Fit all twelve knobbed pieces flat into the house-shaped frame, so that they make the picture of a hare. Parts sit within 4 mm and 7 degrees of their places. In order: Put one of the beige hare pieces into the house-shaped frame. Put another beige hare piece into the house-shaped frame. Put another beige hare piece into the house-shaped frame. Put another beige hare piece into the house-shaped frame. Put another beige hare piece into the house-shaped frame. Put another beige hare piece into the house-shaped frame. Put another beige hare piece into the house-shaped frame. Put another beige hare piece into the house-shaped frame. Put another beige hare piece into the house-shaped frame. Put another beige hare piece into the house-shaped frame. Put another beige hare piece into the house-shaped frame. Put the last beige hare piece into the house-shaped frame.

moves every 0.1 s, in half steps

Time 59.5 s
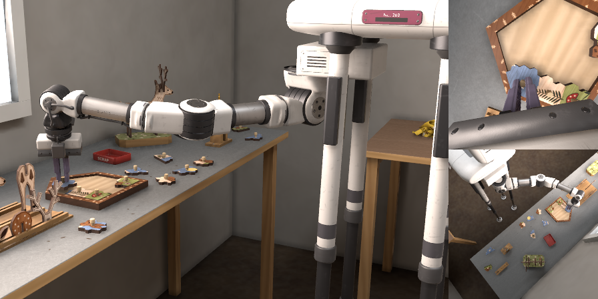C514 R389621633497598518599500514010e479574616

R500512500
R500512500
R501512498
R499510497500498500500
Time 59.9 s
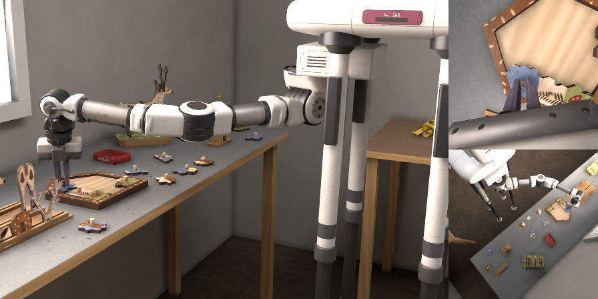C514 R389623633497598518599500514010e480576616

R499506497
R501504498
hold
R501502498
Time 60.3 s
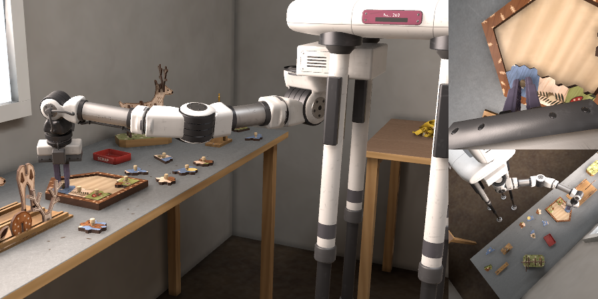C514 R389624632497598518599500515010e480576615

R500502500
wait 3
R498500499500498500520
hold
hold
